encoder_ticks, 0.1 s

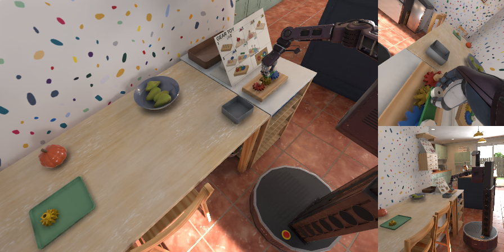R joints 77 38 -93 61 124 -63 -79, 560 -160 99, 1 0 -100, 4 100 0, 21, tips 14 22 105, 20 56 105, 5 57 105, -9 35 50, -18 34 45. Torso joints 635. Base. Camera 54 605 809, 54 -25 -81, -55 -83 -11
2924,2481,987,2737,3459,1336,1154,21,14,22,105,20,56,105,5,57,105,-9,35,50,-18,34,45,635,0,0,2048

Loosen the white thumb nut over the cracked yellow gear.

2921,2459,999,2693,3467,1287,1097,23,14,20,105,20,58,105,5,59,105,-9,35,50,-18,34,45,635,0,0,2048
